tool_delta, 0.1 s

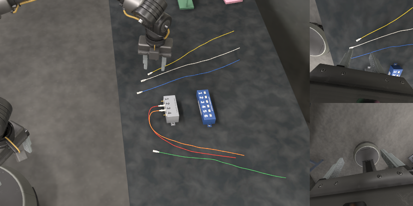R -352 1047 637, 0 100 0, -51 0 -86, 110. L 25 1158 1111, -1 100 2, 99 1 -10, 50. Camera 1229, 2 78 63, 100 -2 0

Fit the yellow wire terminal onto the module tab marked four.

R500500500 L524495513498501532500
